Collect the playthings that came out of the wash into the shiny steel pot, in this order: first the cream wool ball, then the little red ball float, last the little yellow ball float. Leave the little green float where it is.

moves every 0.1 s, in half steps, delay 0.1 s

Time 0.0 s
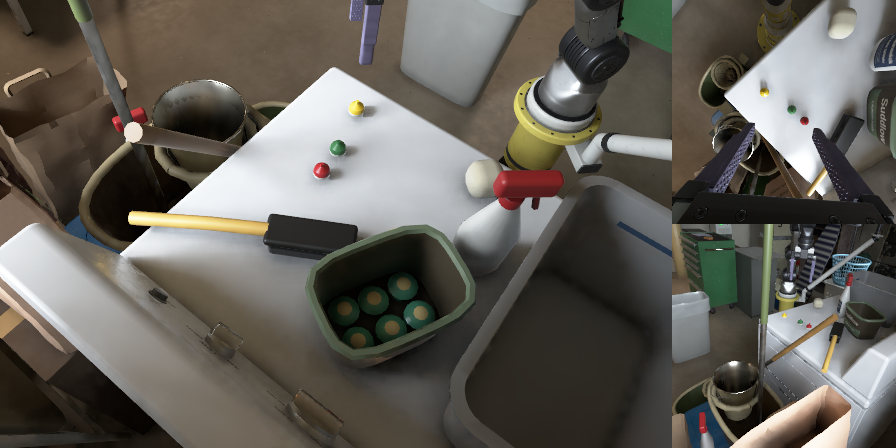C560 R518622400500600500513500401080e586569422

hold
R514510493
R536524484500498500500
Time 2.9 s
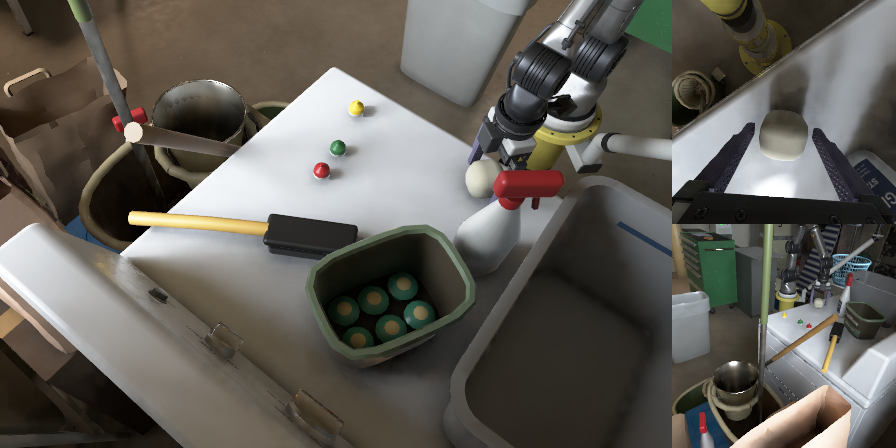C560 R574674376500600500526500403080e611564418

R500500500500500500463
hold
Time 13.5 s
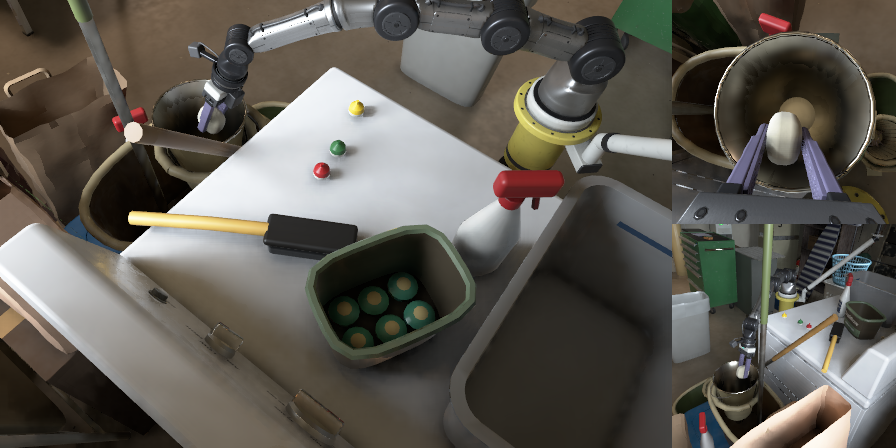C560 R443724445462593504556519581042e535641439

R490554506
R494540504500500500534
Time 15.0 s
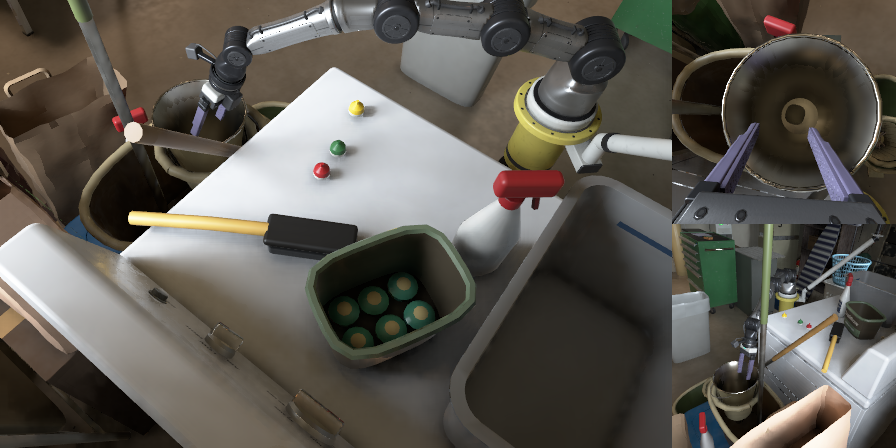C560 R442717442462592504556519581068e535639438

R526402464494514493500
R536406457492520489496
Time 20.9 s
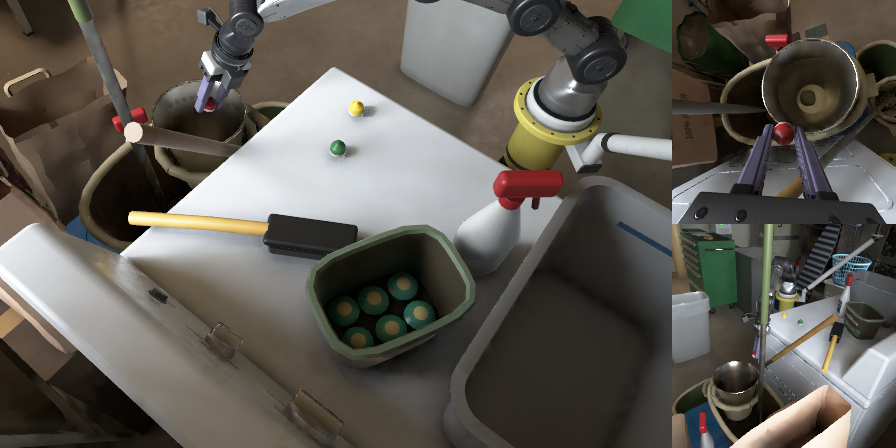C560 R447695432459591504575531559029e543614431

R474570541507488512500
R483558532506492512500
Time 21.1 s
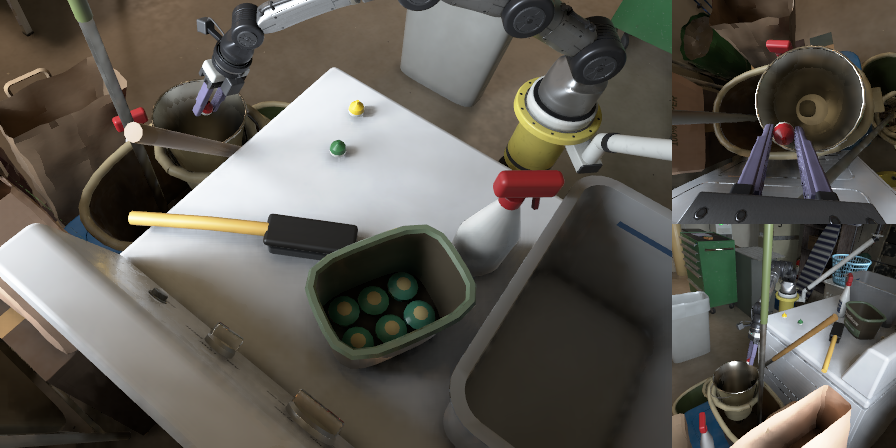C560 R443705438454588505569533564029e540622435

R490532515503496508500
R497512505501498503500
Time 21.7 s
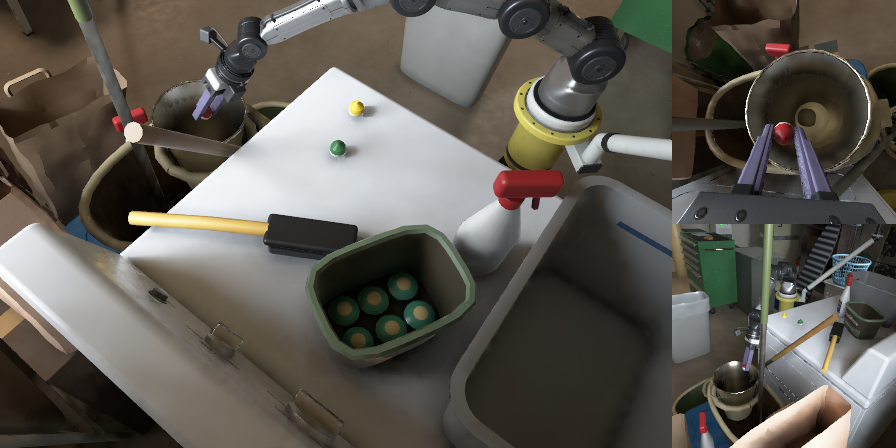C560 R442710440450587505566535566029e539624436

R484584530
R478584532
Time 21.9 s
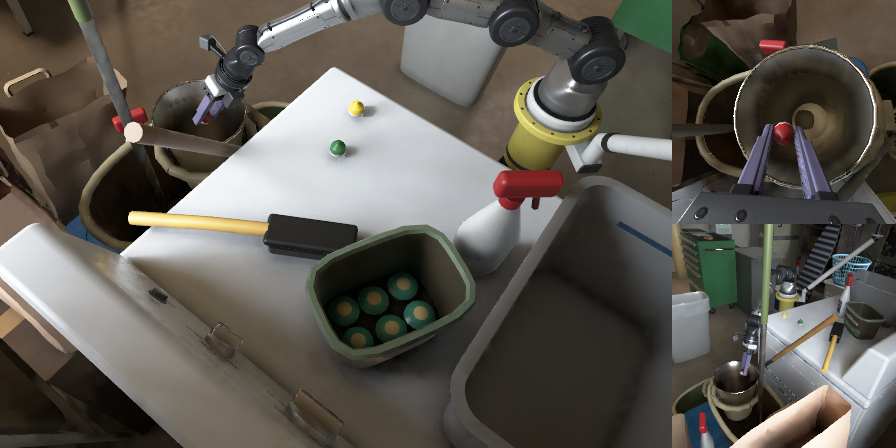C560 R440718443451587505567534566029e537629438

R480582528
R481570526
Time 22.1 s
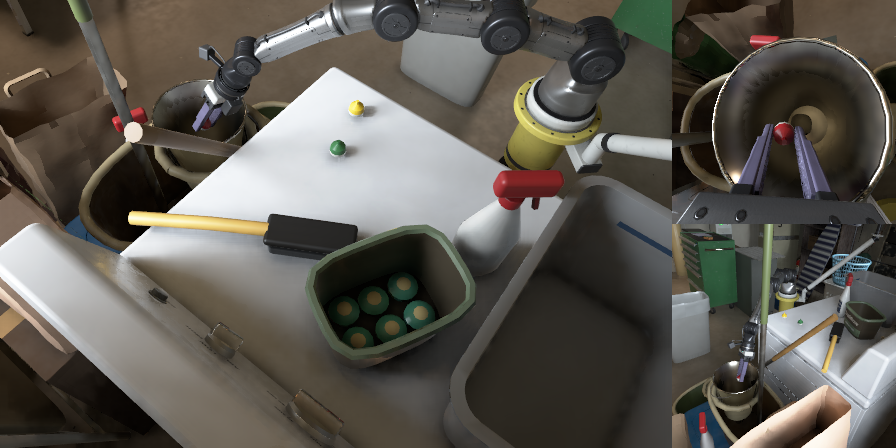C560 R437729448451587505567534566029e535645441

R486556520
R490540515500500500514
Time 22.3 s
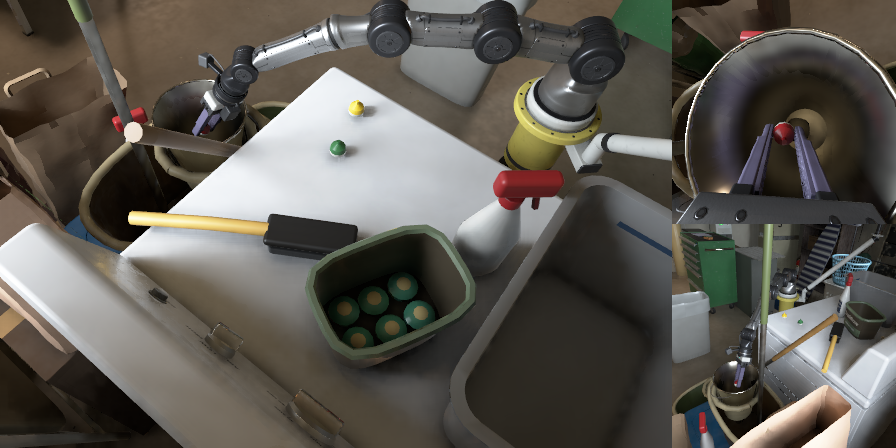C560 R436736450451587505567534566029e534654442

R494520508
hold
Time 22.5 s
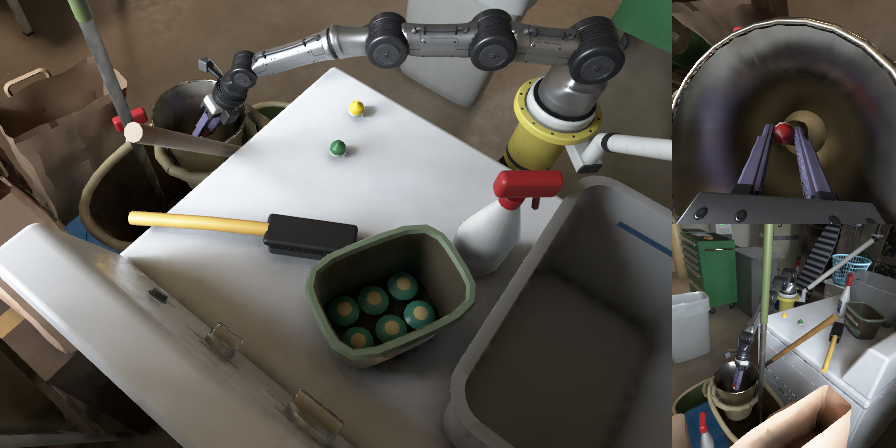C560 R435738451451587505567534566042e534659443

hold
R500500500
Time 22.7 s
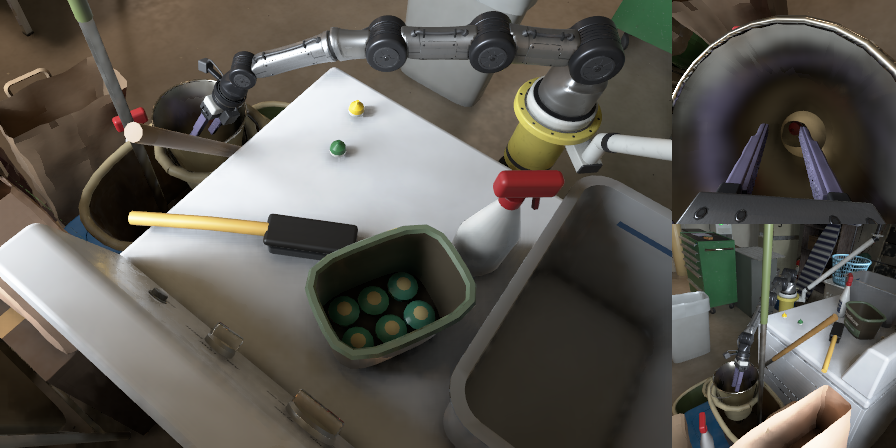C560 R435738451451587505567534566043e534659443

hold
hold
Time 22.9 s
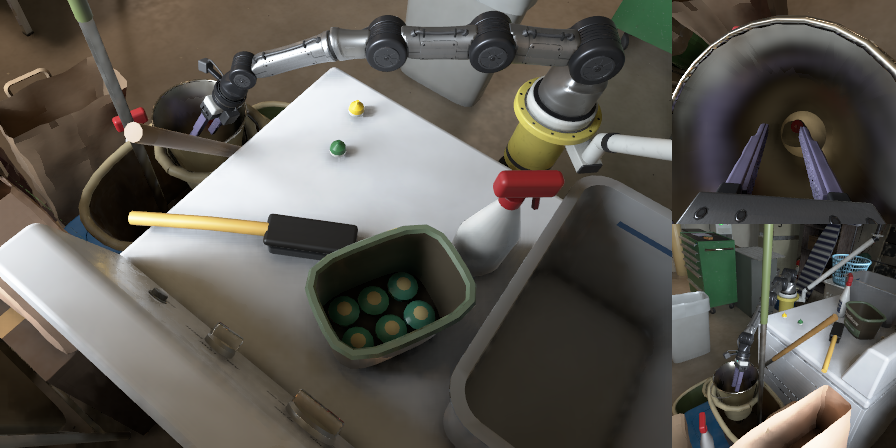C560 R435739451451587505567534566043e534659443

hold
R506474492
R512446484
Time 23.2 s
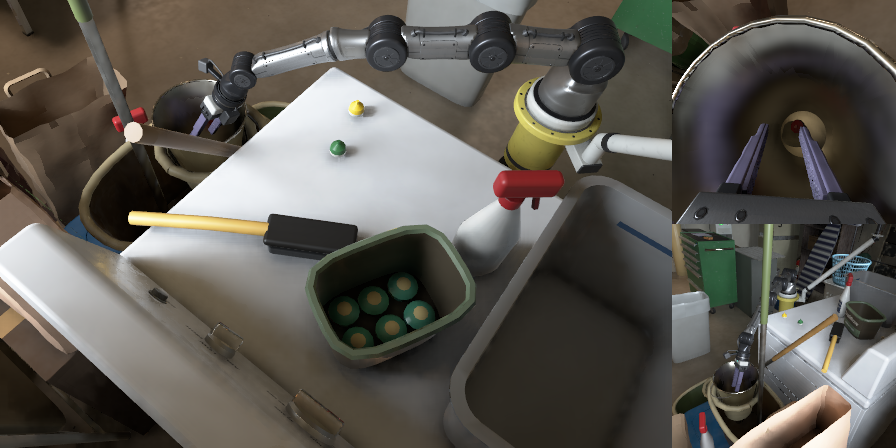C560 R435738451451587505567534566043e534655442

R517420477
R524412474500500500510
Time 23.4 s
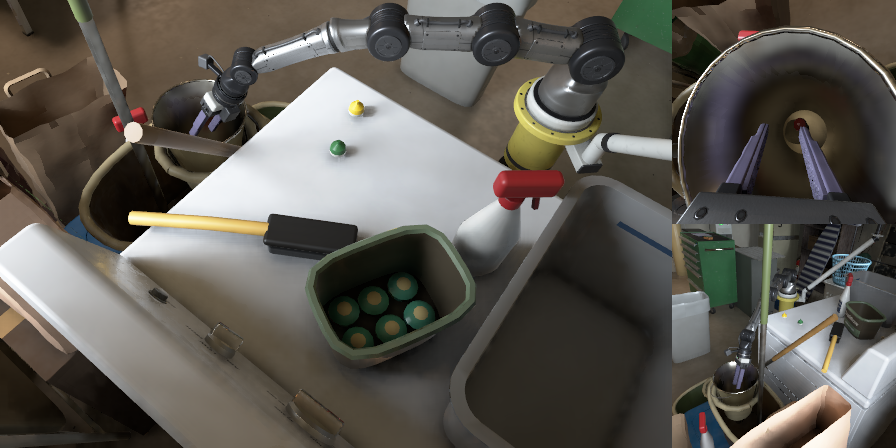C560 R437731449451587505567534566043e535644441

R524400472
R529402472499500497500
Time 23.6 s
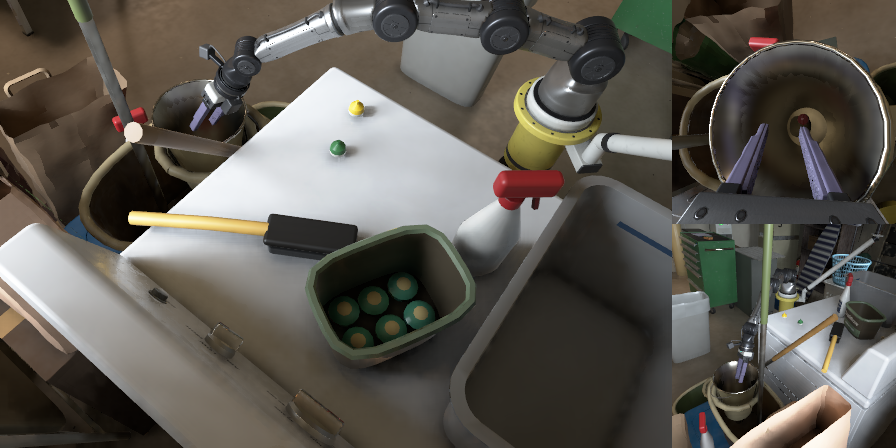C560 R439723447450586505566535566048e536637440

R539406474500500491500
R553412476499502484500
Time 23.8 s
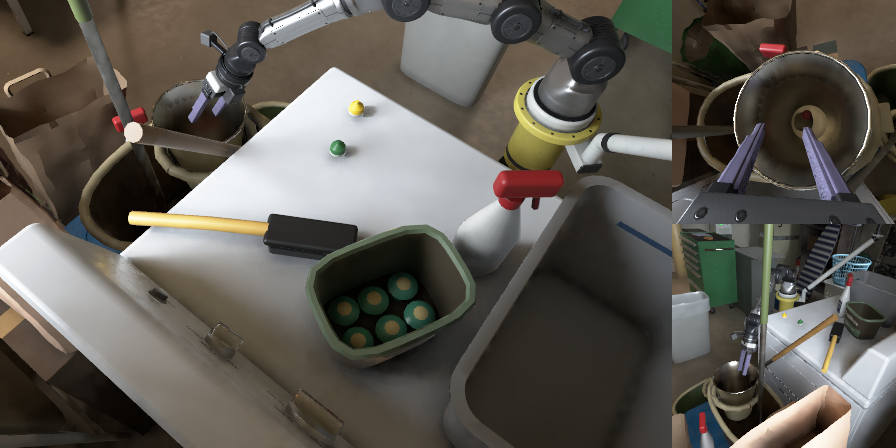C560 R442712443450587505566535566053e538626438

R565418480497502483500
R573422481497502483500
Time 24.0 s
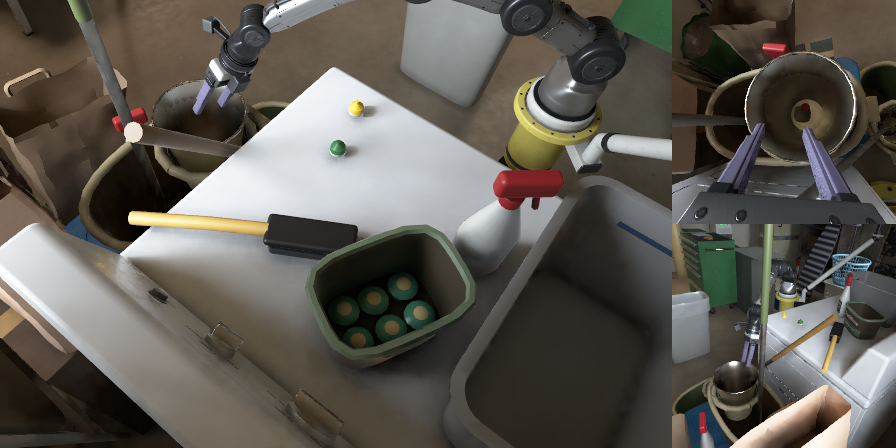C560 R449700440456590505569530566053e544611436

R577426481498502481500
R579430478498502481500
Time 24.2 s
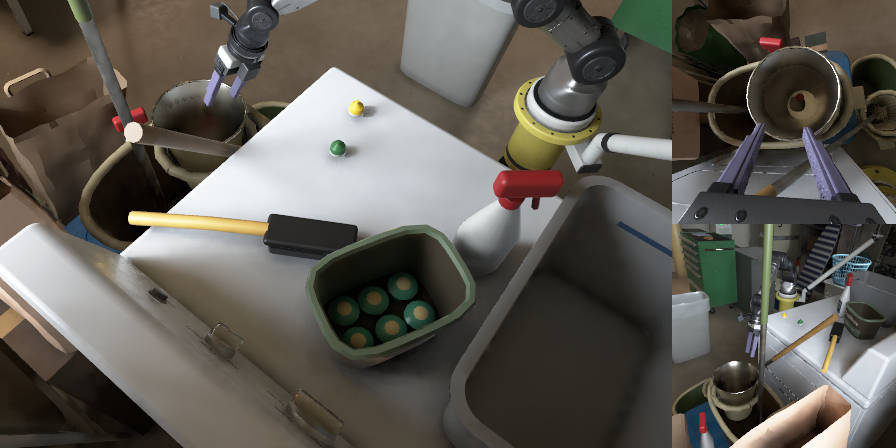C560 R455694439460592504571528565053e547606436

R582434477497502483500
R584436476497502483500
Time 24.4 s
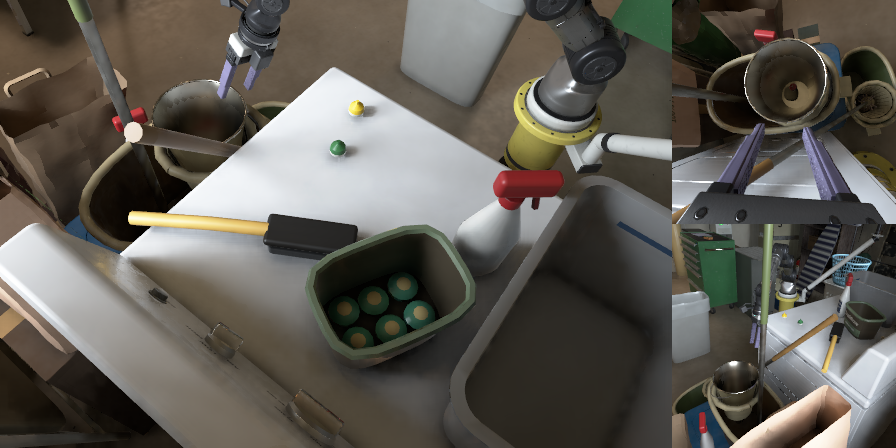C560 R464686436466594504573524564053e552598435

R588440473498504481500
R591446472498504481500
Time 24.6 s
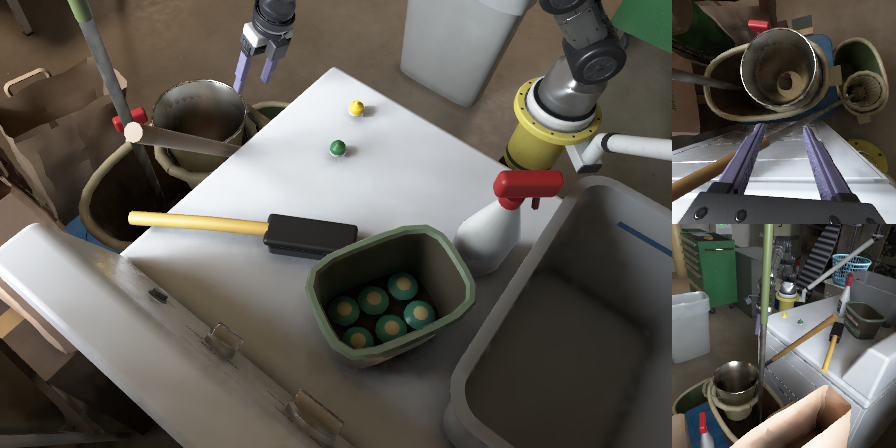C560 R473679434471596503574520564053e558591434

R594452469498502481500
R596458466498502481500
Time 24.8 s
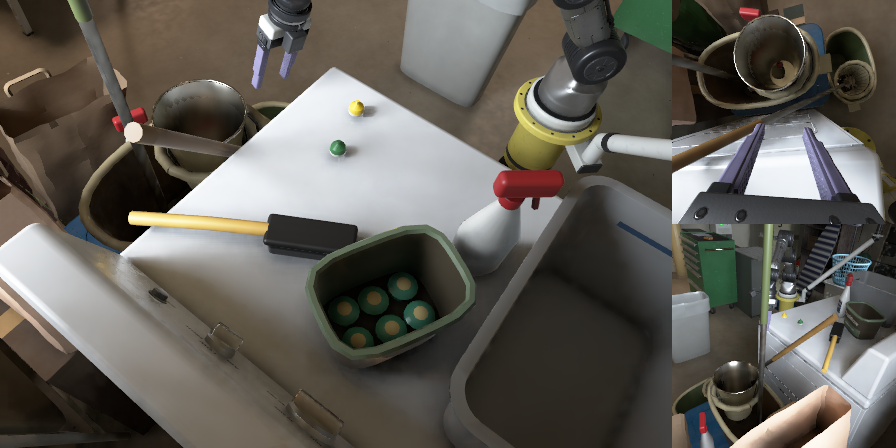C560 R483673431478597503577516562053e565584432

R597466464498502481500
R598474462498502481500
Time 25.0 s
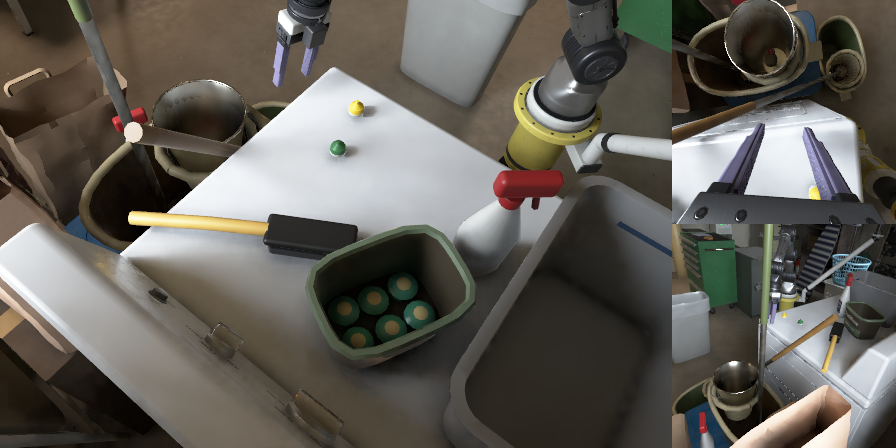C560 R493668427484599502578511562053e571579431

R594484460497502483500
R586492463498502486500
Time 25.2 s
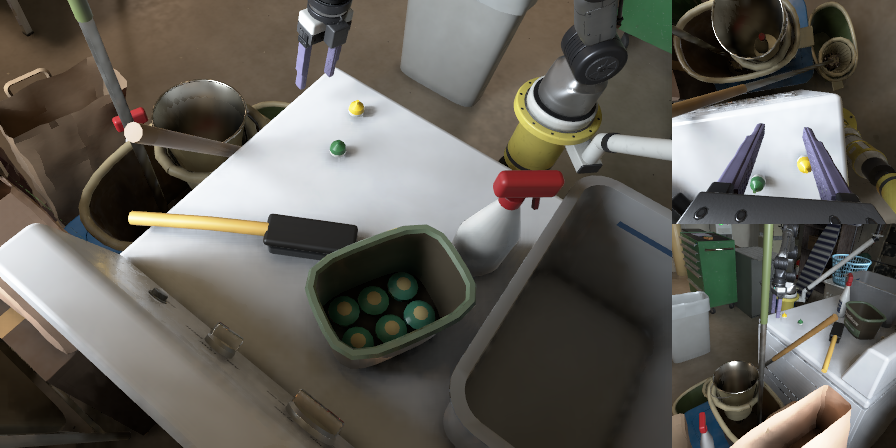C560 R504665423490600501579507561053e577575430

R571500472500502487500
R553504481498502490500
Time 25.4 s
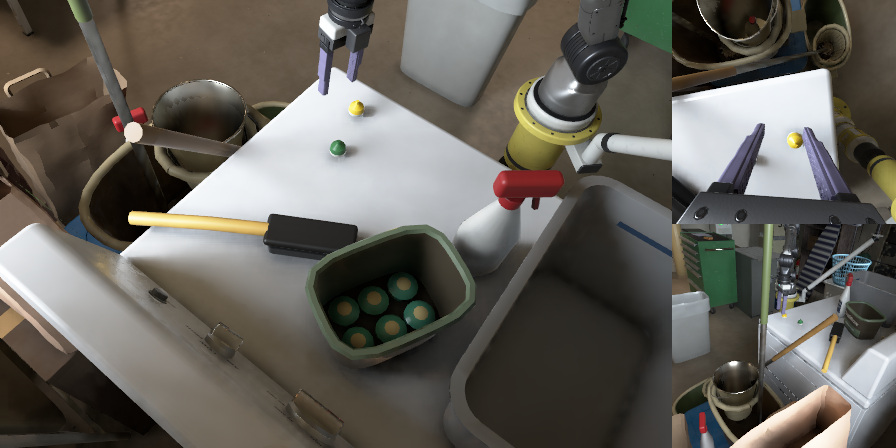C560 R516664418496600501580502560053e584571428

R529504490498500495500
hold
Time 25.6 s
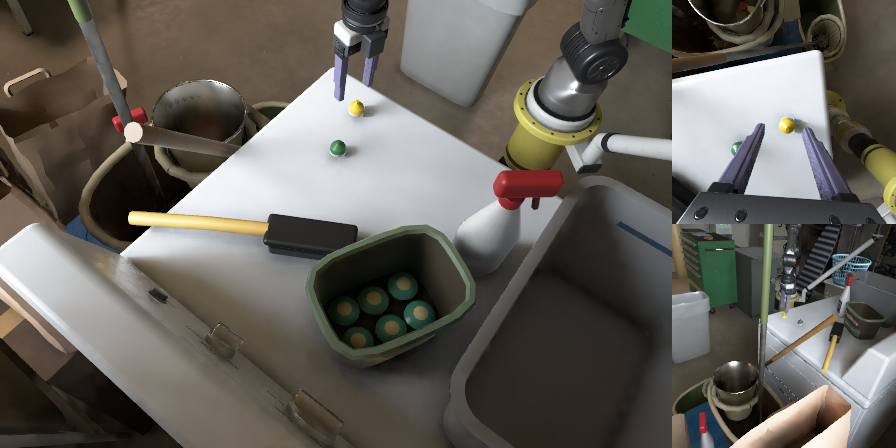C560 R520664417499600500580501560053e585571428

R501500498
hold
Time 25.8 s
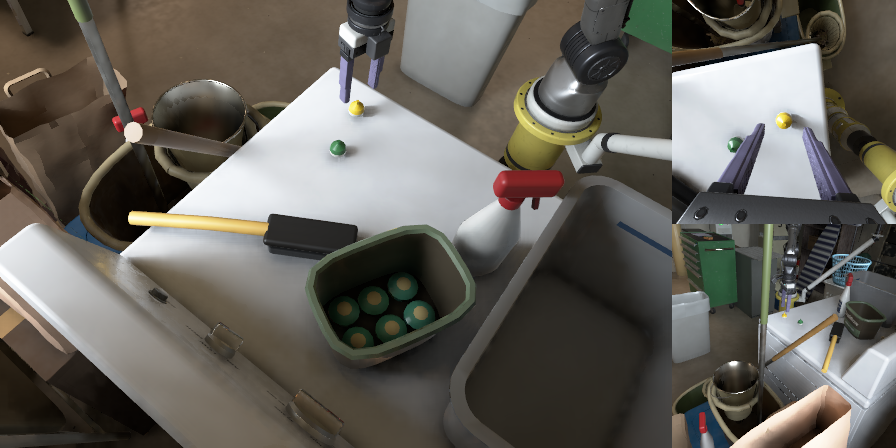C560 R521664416500600500580500560053e586570428

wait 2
R500518500
R500538500
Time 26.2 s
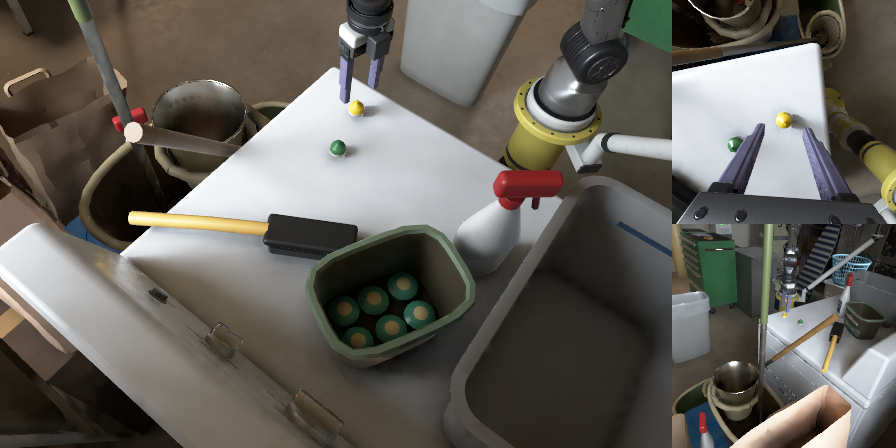C560 R521664416500600500580500560053e586570428

R500546500
R500544500
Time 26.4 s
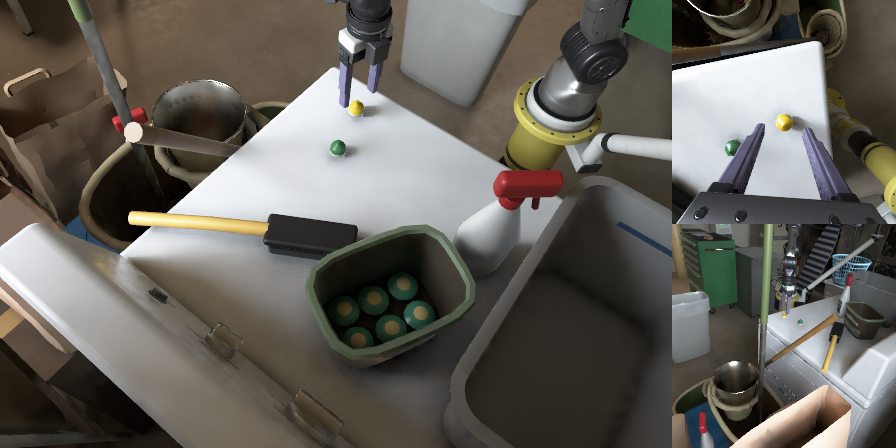C560 R521670416500600500580500560053e583572427

R499538502500500500500
R500530500
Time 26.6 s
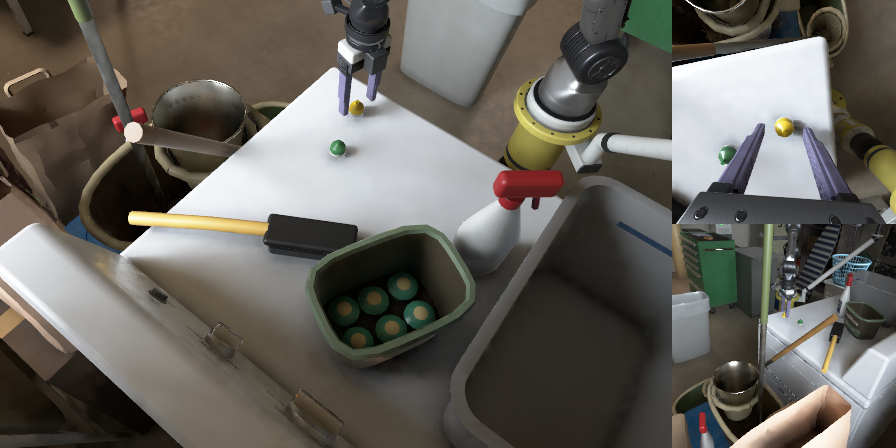C560 R521673416500600500580500560053e582573427

R500516500
hold
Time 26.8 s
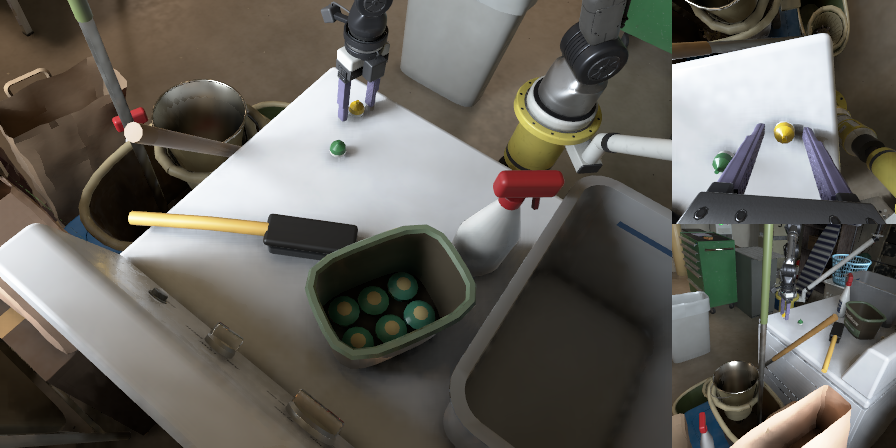C560 R521677416500600500580500560053e581574427

hold
R500500500500500500460
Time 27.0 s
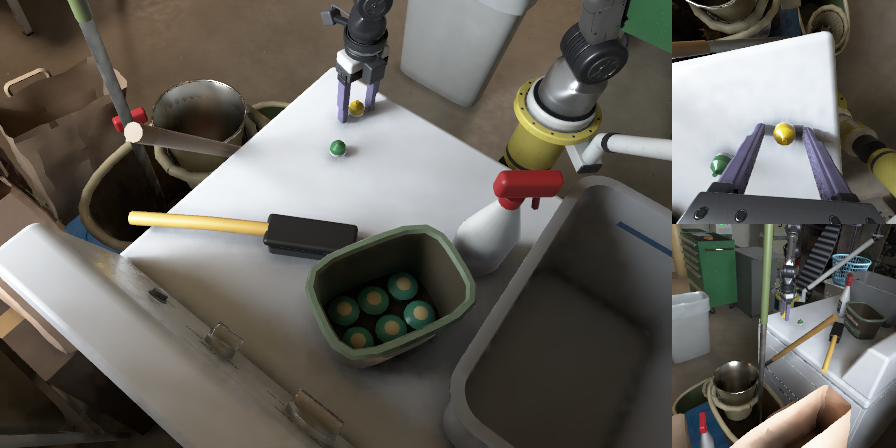C560 R521677416500600500580500560053e581574427

R500500500500500500460
R500500500500500500460
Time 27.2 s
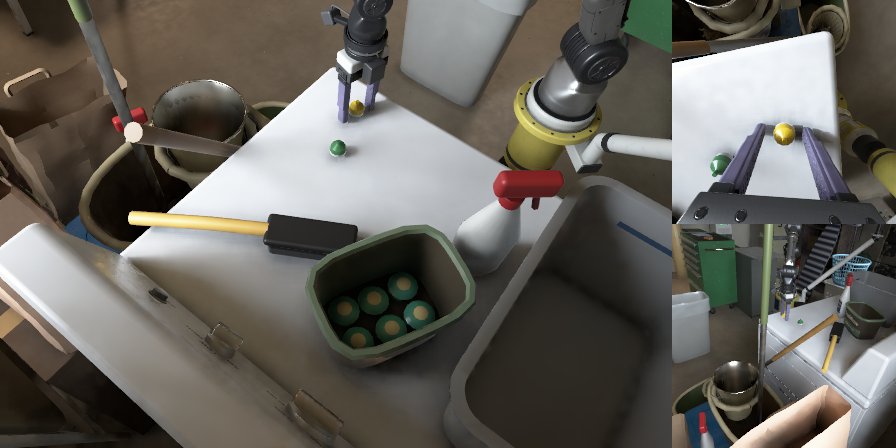C560 R521677416500600500580500560044e581574427

R500500500500500500470
hold
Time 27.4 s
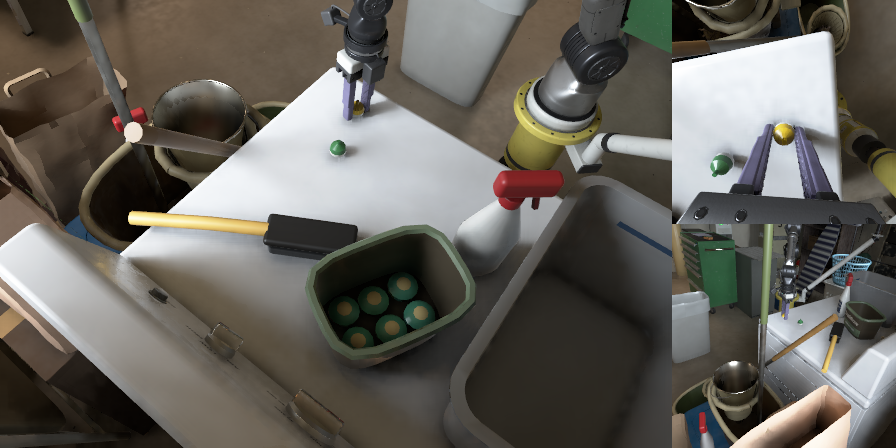C560 R521677416500600500580500560029e581574427

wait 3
R484480506
R465460512498500504500
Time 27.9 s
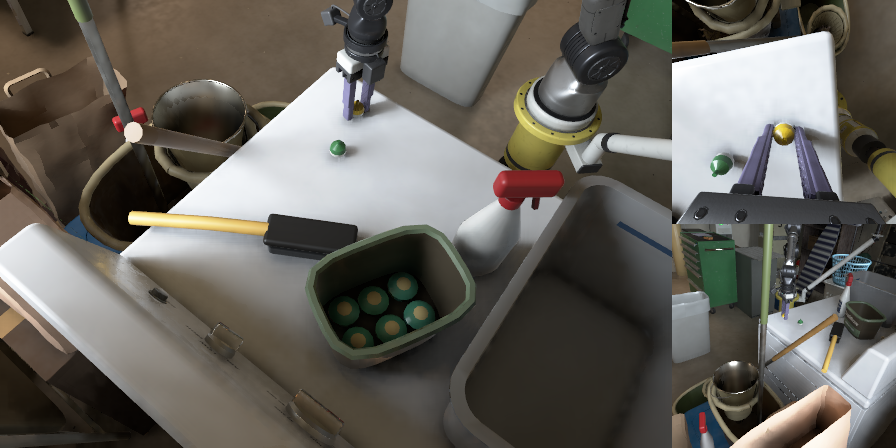C560 R521677416500600500580500560029e581574427

R441458521498502508500
R421468527497502512500
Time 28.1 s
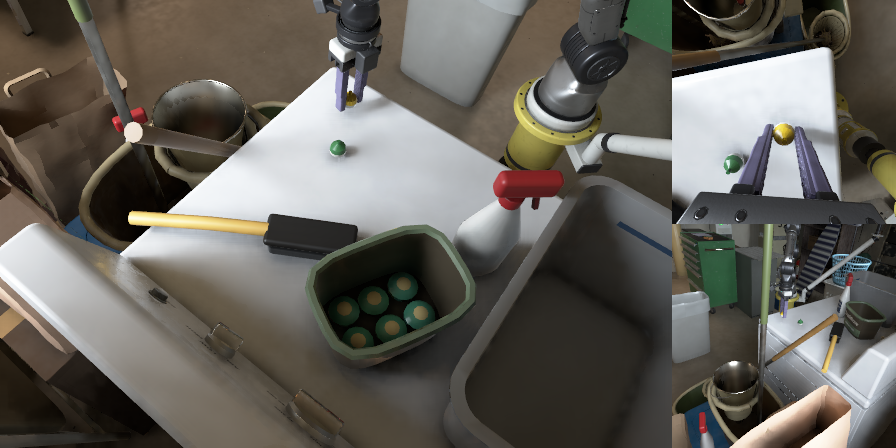C560 R516672418498600499580502560029e580574428

R408482532498502514500
R403496532497502516500
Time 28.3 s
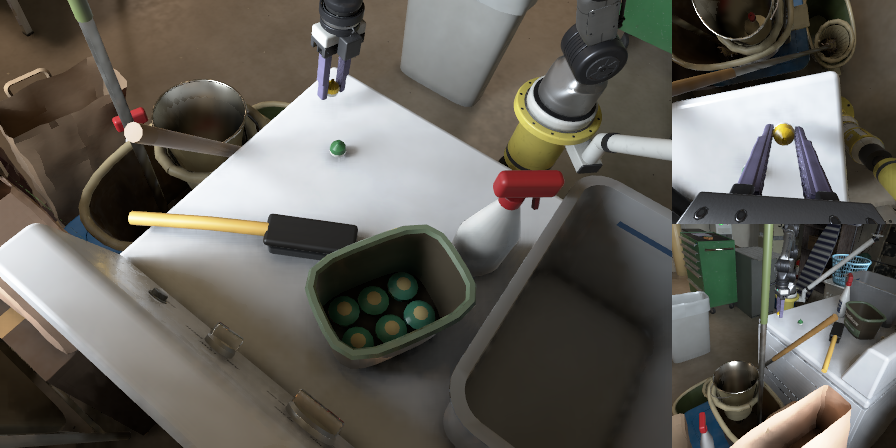C560 R504668422492600498581507559029e575577430

R401508531496502518500
R401518531496502518500
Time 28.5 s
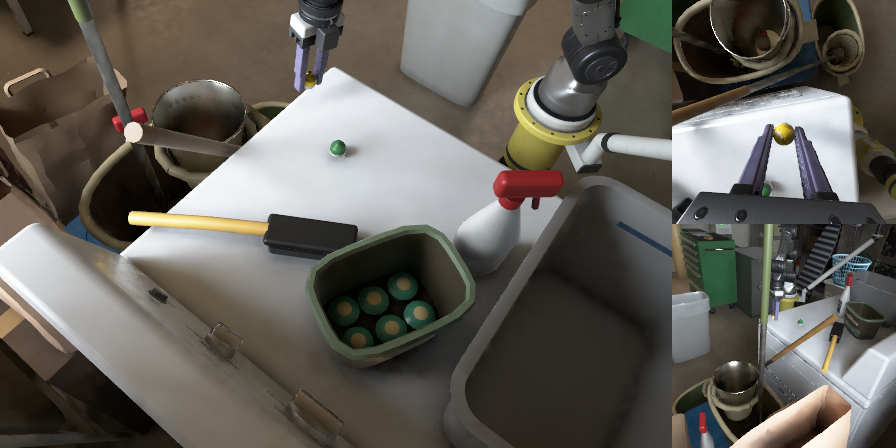C560 R496669425488599497580512558029e572578431

R403528527497502516500
R406534526497502516500
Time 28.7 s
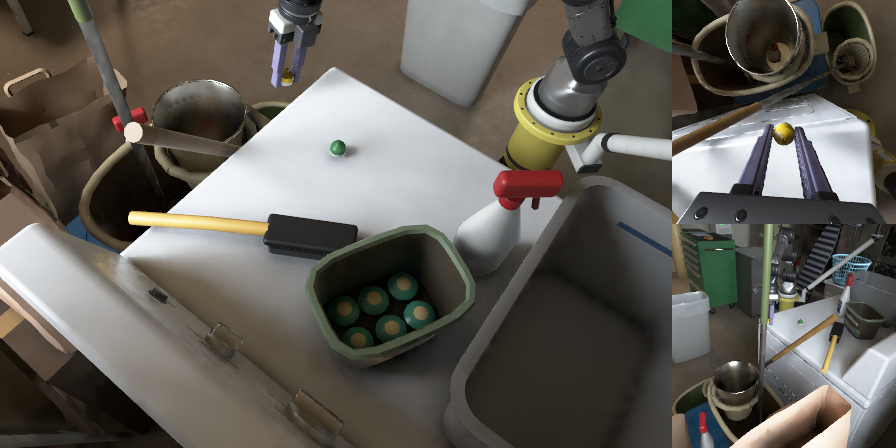C560 R482672429481598495580518557029e563586434

R409542523497502516500
R412550523496502518500
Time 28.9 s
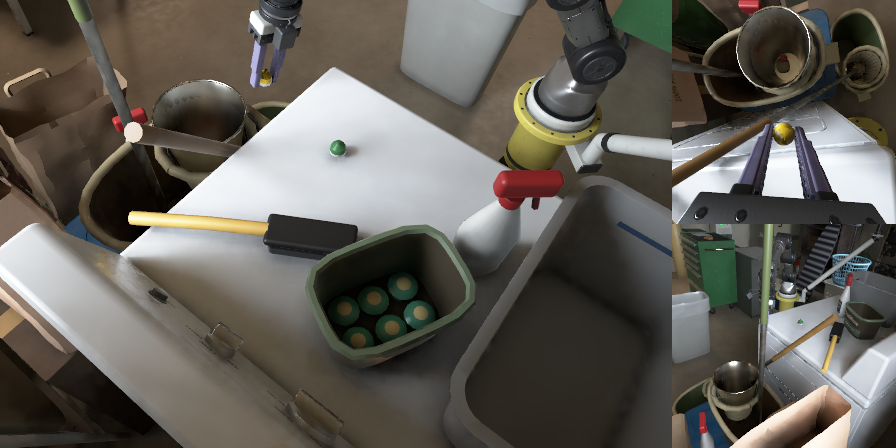C560 R472676431475597494579524556029e557592435

R417558521494502517500
R420562520495502515500
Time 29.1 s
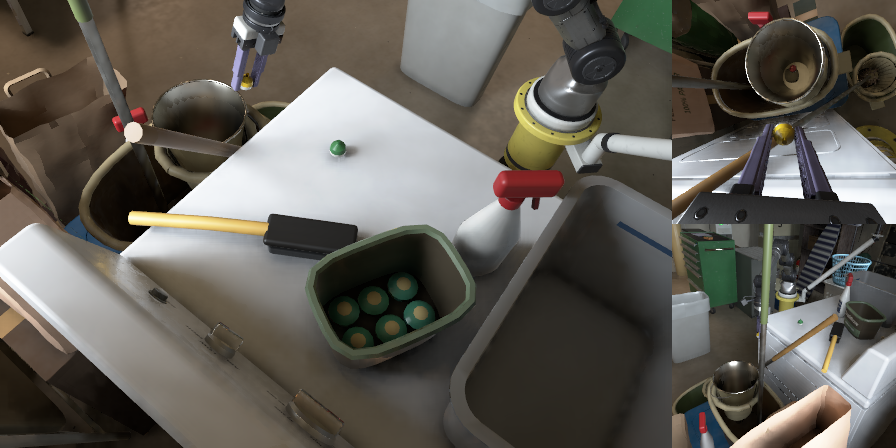C560 R465681433471595493578528556029e554596436

R423566517497502516500
R427570514496502518500
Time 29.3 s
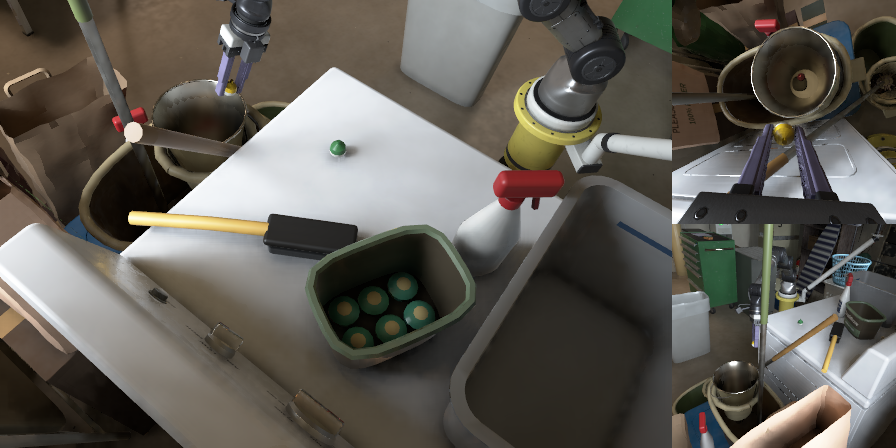C560 R455690436464593491577534554029e546608439

R434572513496502518500
R444574511495502515500
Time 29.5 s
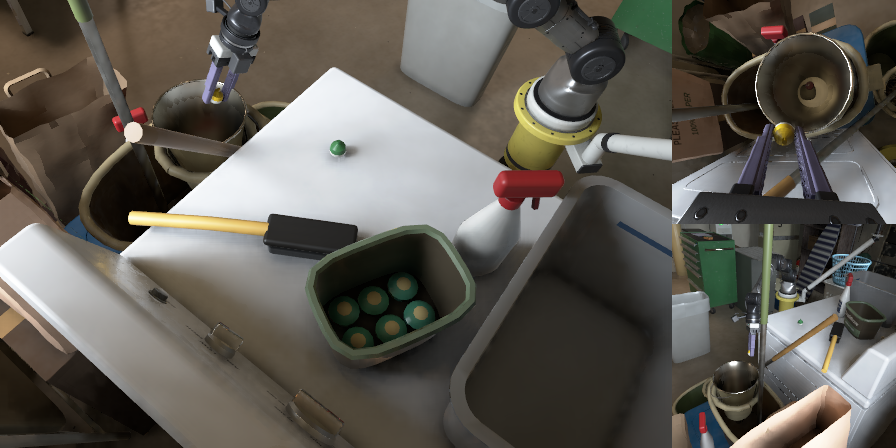C560 R449696437460591490575539554029e544612439

R454566509496502514500
R466556506498502510500
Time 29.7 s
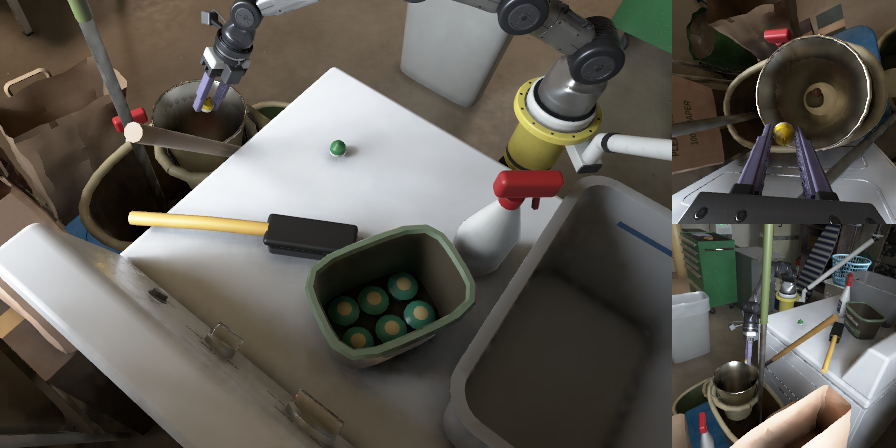C560 R443704438455589489573543552029e540620441

R483532503499502506500
hold
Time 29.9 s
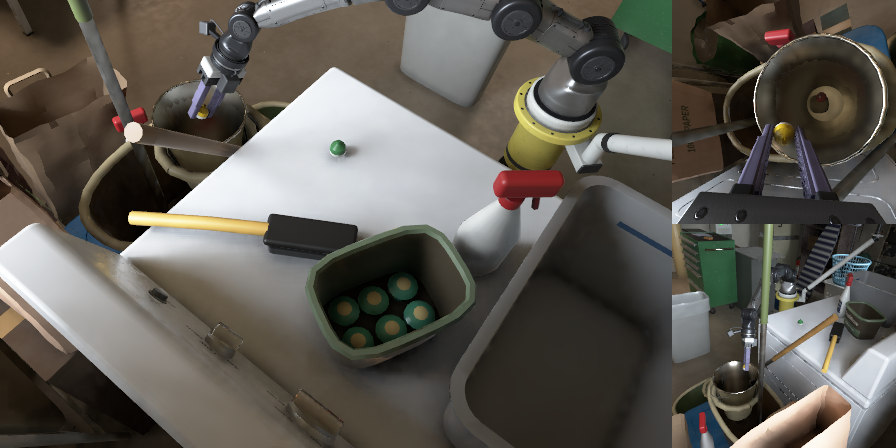C560 R440709439452587489572546551029e538628441

hold
hold
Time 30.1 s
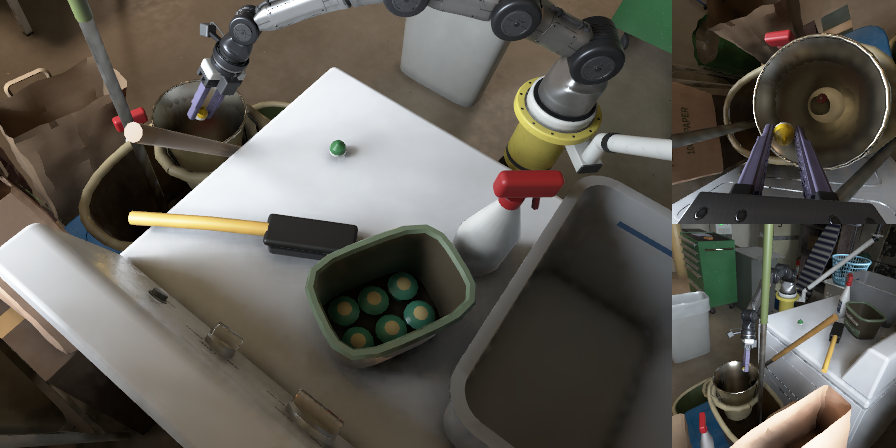C560 R440709439452587489572547551029e538628441

R494530504
R489560508
